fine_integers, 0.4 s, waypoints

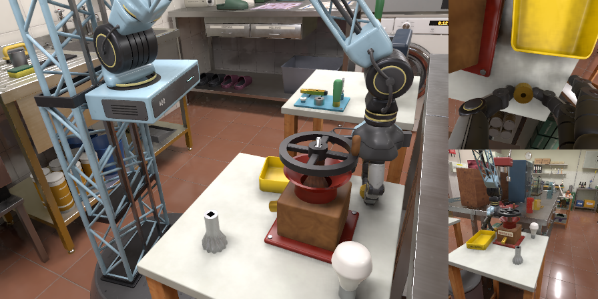R 731 -142 858, 0 0 -100, -8 100 0, 29, tips 0 -27 176, 30 95 177, 0 26 178, -30 94 177. Camera 647 -838 1357, -31 81 -50, 95 31 -8
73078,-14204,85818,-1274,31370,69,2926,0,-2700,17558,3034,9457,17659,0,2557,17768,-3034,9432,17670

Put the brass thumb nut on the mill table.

72996,-14138,85874,-1274,31373,69,3216,0,-2904,17532,3034,9448,17666,0,2723,17686,-3034,9425,17676
